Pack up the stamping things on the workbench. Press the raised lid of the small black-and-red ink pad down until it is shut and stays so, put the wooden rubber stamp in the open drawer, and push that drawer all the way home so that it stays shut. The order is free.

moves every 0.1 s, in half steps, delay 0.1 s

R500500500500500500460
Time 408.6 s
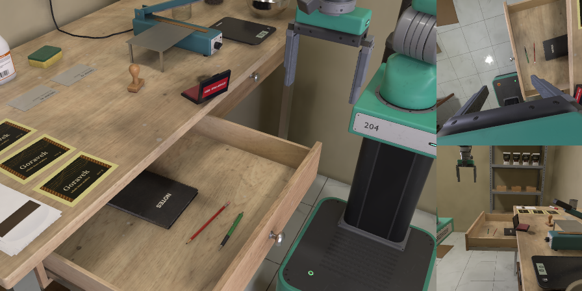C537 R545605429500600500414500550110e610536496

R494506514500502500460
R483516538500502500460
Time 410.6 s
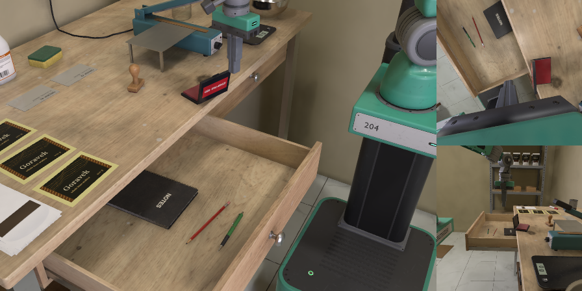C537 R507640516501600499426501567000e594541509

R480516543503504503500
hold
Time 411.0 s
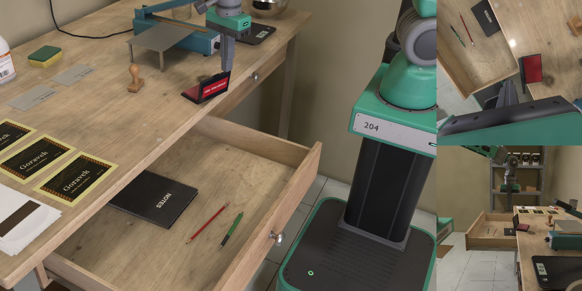C537 R505642522500600500427500568000e591543511

hold
R493526501
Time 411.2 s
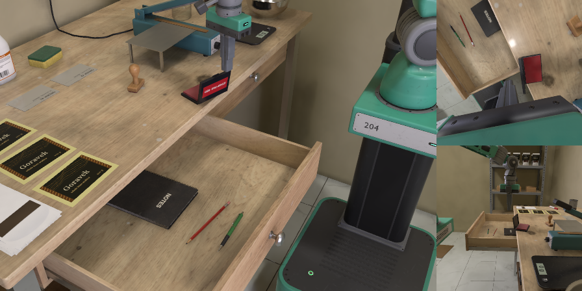C537 R505642522500600500427500568000e592542511

R484550504
R474568510
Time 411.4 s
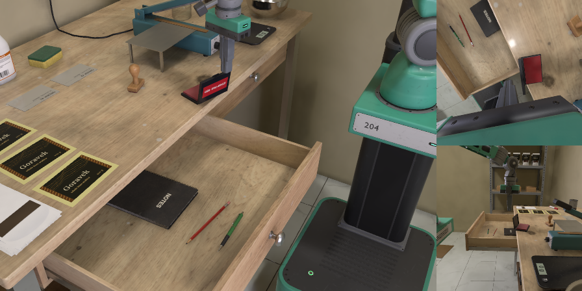C537 R504645522500600500427500568000e591543511

R468560519
R464534528
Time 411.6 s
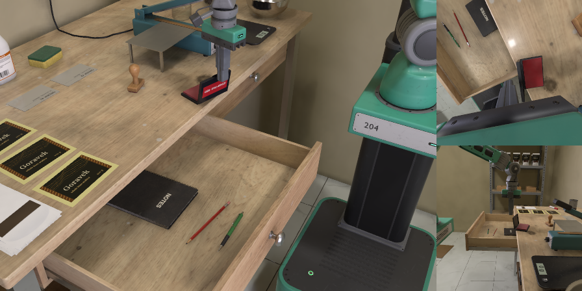C537 R501653523500600500427500568000e584547512

R459510538
R459498544
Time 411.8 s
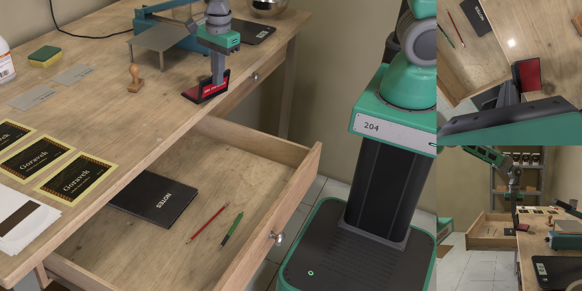C537 R498655526500600500427500568000e582548513

R462504544
R463516542
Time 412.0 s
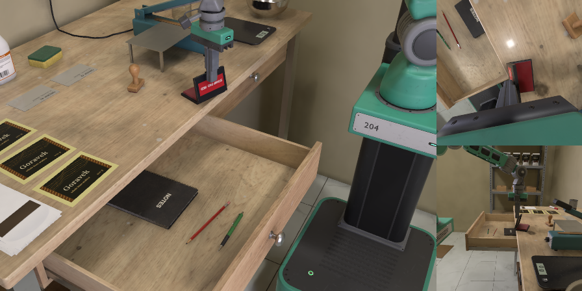C537 R494655530500600500427500568000e579550514

R466528540
R472538534
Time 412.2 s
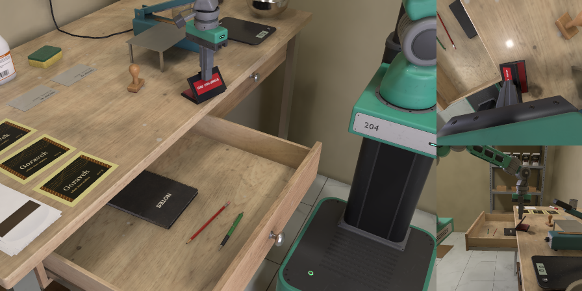C537 R490656534500600500427500568000e575553516

R476542530
R481542526
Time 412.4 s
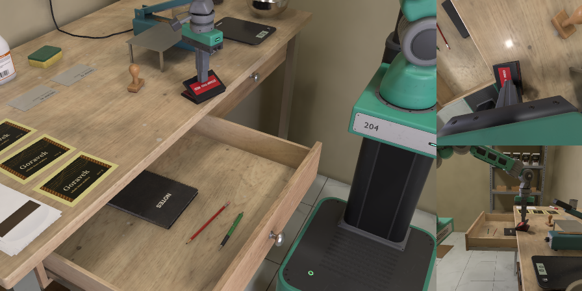C537 R487661538500600500427500568000e570557519

R482536525
R490528515
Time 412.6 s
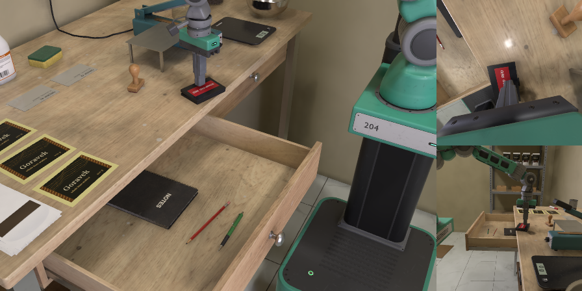C537 R486664540500600500427500568000e569559520

R493520507
R500524500
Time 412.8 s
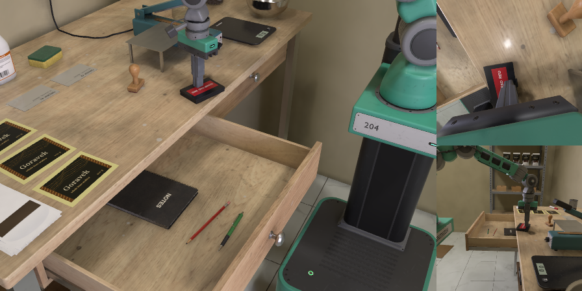C537 R485666542500600500427500568000e567561521

R500526500
R500528500
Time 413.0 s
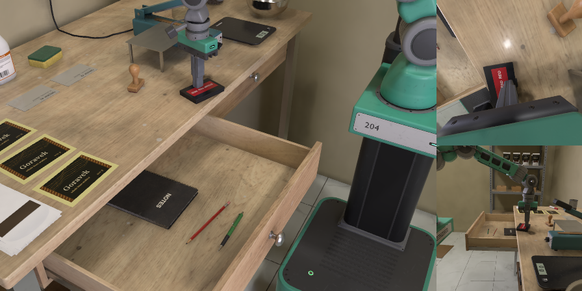C537 R484666542499600500427499568000e567561521

hold
hold
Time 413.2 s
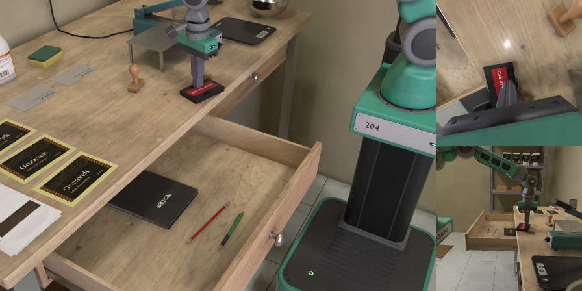C537 R484666542499600500427499568000e567561521

R500502500499500499540
R497476500500502500540
R489454500497512506540
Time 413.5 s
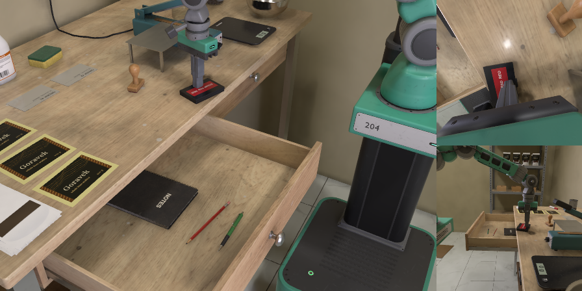C537 R484666542500600500427500568000e567561521

R479440498497522514540
R469448499495530515540
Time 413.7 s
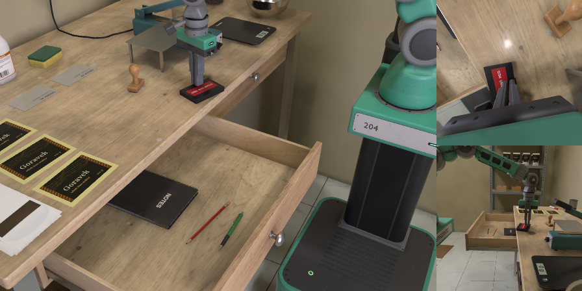C537 R484662542499600500429499570010e568560521

R459458500494534517540
R456464500494536517532
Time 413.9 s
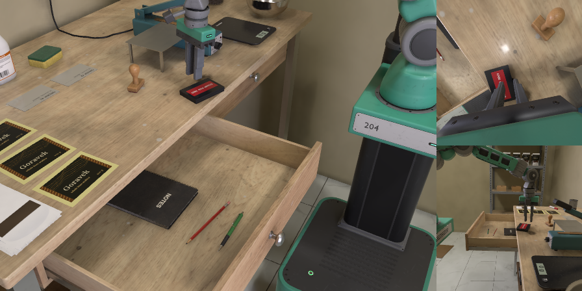C537 R481657542493600499436497577028e570558521

R455468501494536520500
R452472501495534518500
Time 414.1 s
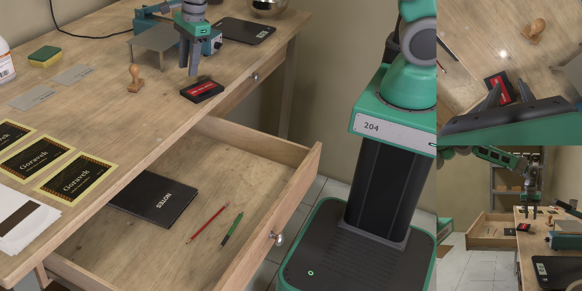C537 R476653542487599498447495584046e571557521

R449476501495534518500
R446480501494534517500
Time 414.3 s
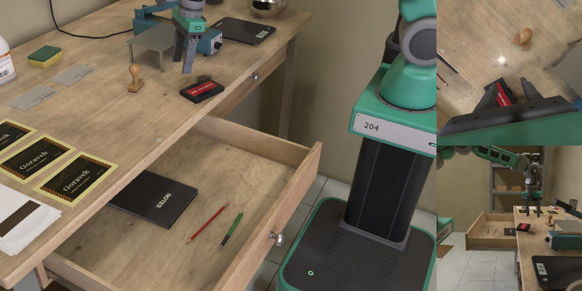C537 R472651542481598498457494590060e571557522

R446484501492536518500
R445486502494536520500
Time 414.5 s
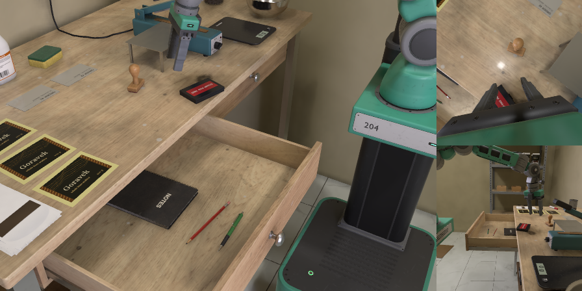C537 R467649542475597499469493595060e570557521

R445490502495534518500
R443492504495534518500
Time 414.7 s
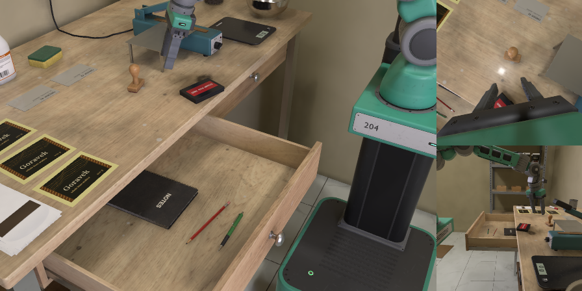C537 R461647542469595500481494598060e569558521

R445494505495536518500
R446494504494536520500
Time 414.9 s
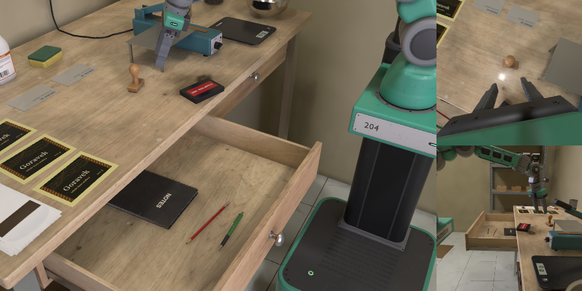C537 R456646543464593502493495600060e568559521

R448494502495532518500
R456496503495526515500
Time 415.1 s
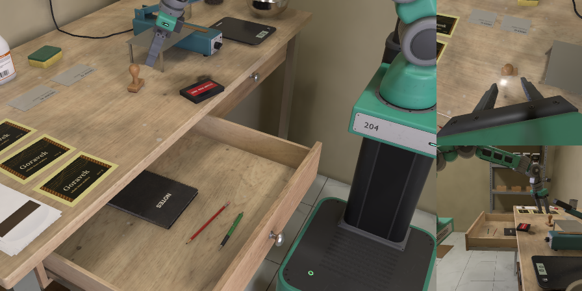C537 R450646543459591505506497600060e566560520

R469496502497520511500
R484498501
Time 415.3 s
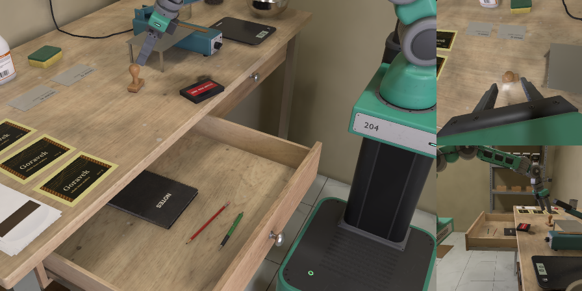C537 R445645543455589508515499599060e565562519

hold
R499500501501500501500
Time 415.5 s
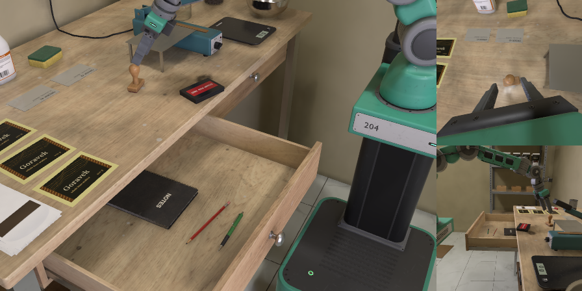C537 R444645543453588509520500598060e564563519

hold
hold
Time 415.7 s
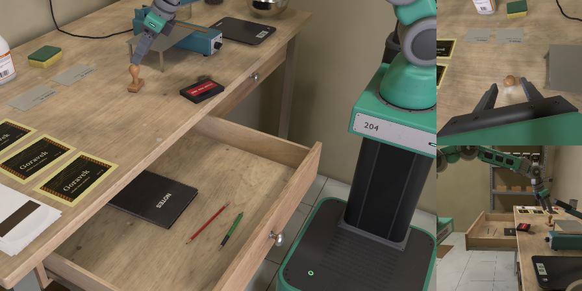C537 R443645544453588509520500598060e564563519

hold
R491522505
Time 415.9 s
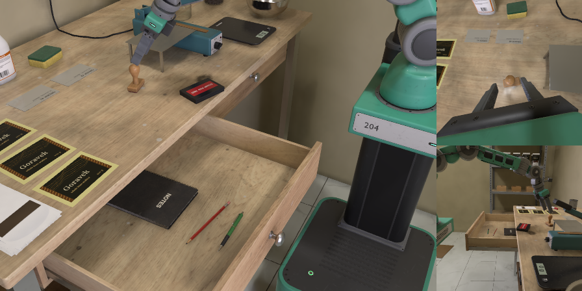C537 R443645544452587510520500598060e564562519

R481542509
R473562512
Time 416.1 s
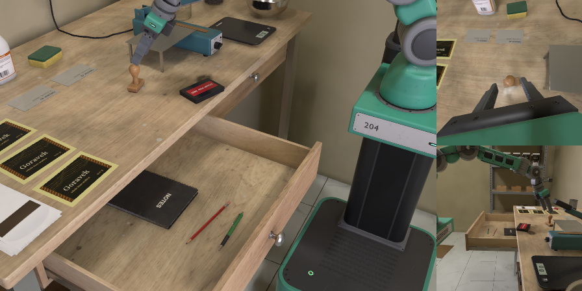C537 R443646544452587510520500598060e564563519

R468560510
R471554507
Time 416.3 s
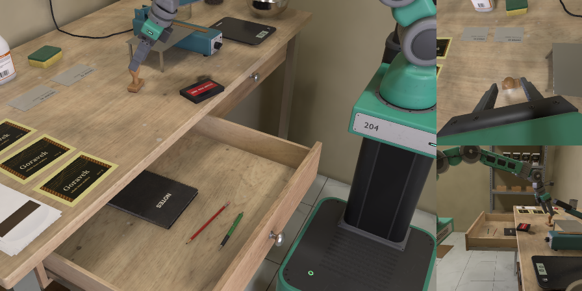C537 R440652545453588510520500598060e560567520

R476544506
R486526502
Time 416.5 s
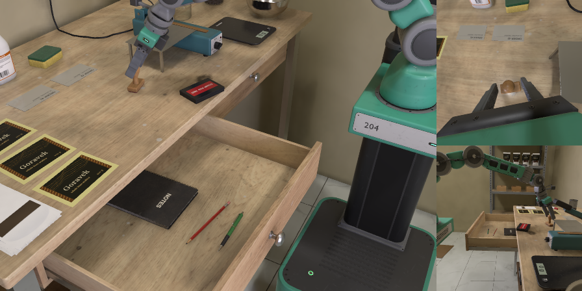C537 R437657546453588510520500598060e557572521

hold
hold
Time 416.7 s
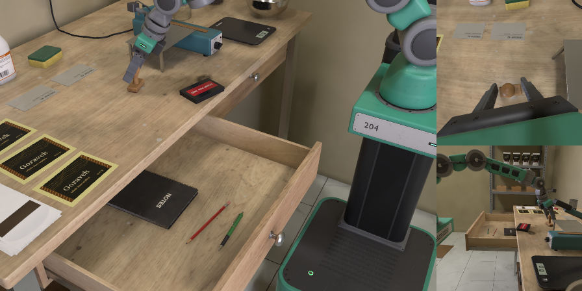C537 R436661546453588510520500598060e555575521

hold
hold
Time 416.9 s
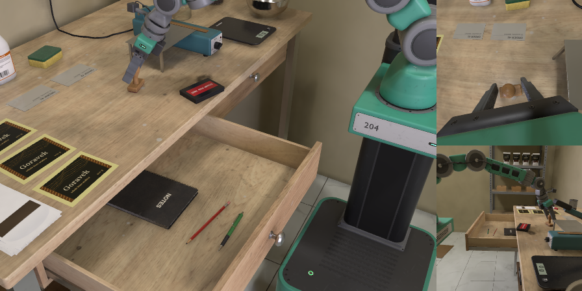C537 R436661546452587510520500598060e555575521

R500500500500500500460
R500500500500500500460
R500500500500500500460
hold
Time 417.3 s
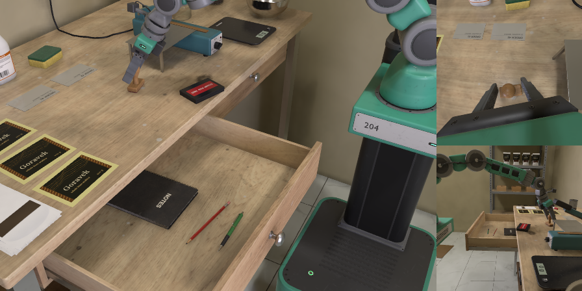C537 R436661546452587510520500598059e555575521

R500500500500500500460
R500500500500500500460
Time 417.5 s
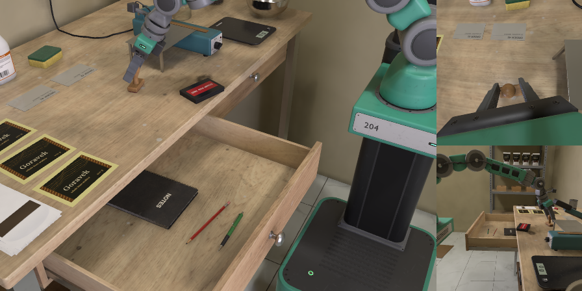C537 R436661546452587510520500598045e555575521

R500500500500500500464
hold
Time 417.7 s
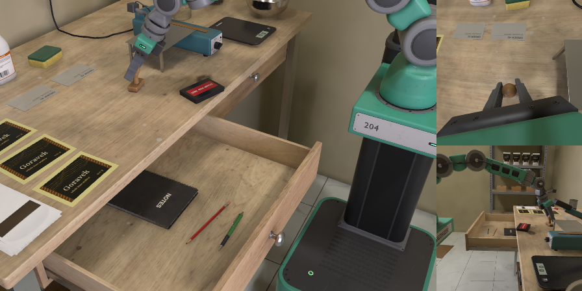C537 R435661546452587510520500598031e555575521

R501486499
R503460497
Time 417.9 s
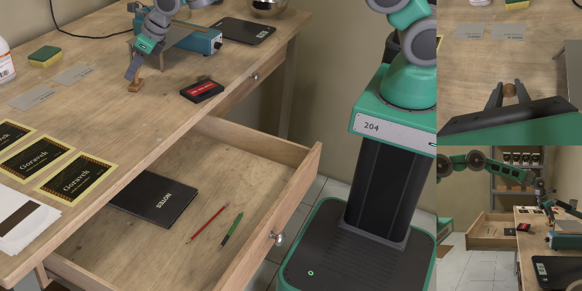C537 R436661546452587510520500598030e556575521

R518442484500502500500
R545440461500504500500
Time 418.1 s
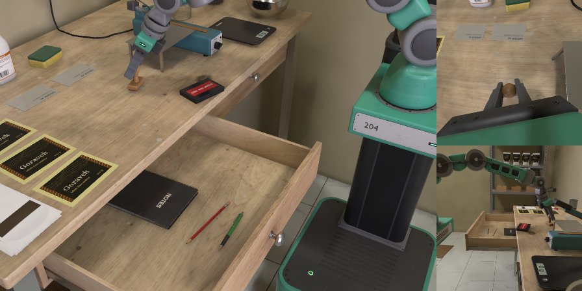C537 R436658546452587510520500598030e556574521

R569460439500506500500
R582478427501508499500
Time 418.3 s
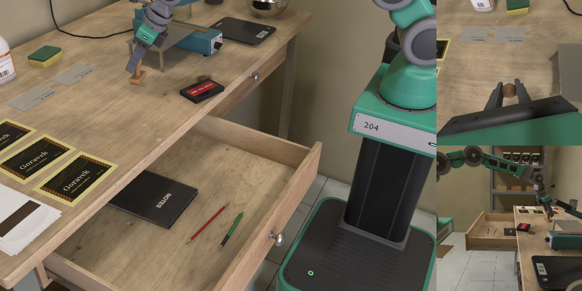C537 R439652543452587510521500598030e560568519

R586496423500510497500
R587502420500510497500
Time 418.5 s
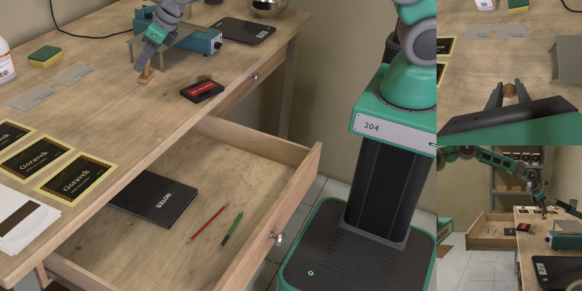C537 R447649536452587512524500597030e567560515

R588502418499510499500
R588500418499510499500
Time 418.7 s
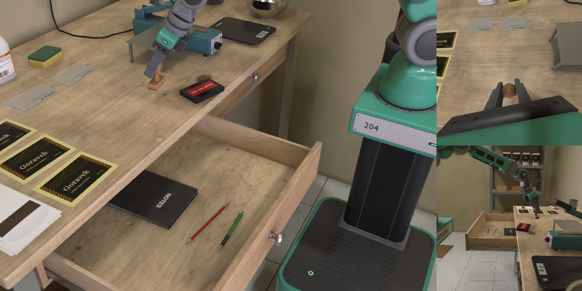C537 R455649528453587513527500596030e573555511

R589504420499510499500
R588506421500510497500
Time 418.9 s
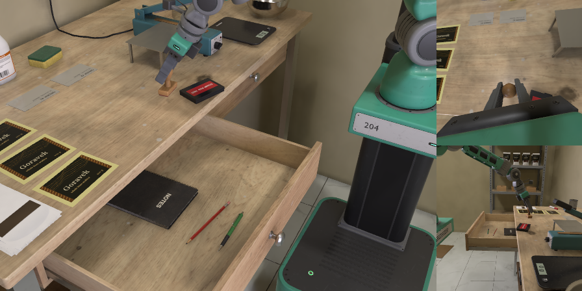C537 R464649520453587515530500595030e580550507

R585516424500510497500
R584528423500510497500
